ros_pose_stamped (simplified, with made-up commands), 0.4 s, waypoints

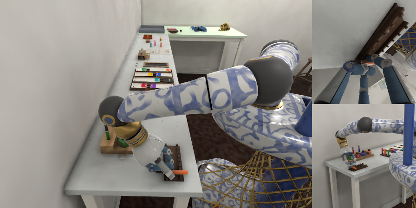R 284 406 21, -54 -16 -83, -73 -40 55, 16, tips 0 20 122, 12 6 148, -12 7 147. Base. Camera 193 695 471, 35 -75 -56, -90 -43 2
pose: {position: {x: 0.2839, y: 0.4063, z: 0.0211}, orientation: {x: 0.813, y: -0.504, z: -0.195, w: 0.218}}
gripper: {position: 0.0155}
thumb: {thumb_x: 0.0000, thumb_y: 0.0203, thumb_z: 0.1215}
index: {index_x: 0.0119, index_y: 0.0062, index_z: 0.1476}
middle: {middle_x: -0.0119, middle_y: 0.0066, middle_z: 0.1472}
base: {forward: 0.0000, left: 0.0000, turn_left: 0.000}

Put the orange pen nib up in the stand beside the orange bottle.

pose: {position: {x: 0.2840, y: 0.4062, z: 0.0342}, orientation: {x: 0.814, y: -0.504, z: -0.194, w: 0.215}}
gripper: {position: 0.0007}
thumb: {thumb_x: 0.0000, thumb_y: 0.0201, thumb_z: 0.1210}
index: {index_x: 0.0078, index_y: 0.0061, index_z: 0.1434}
middle: {middle_x: -0.0060, middle_y: 0.0061, middle_z: 0.1437}
base: {forward: -0.0001, left: -0.0001, turn_left: 0.000}
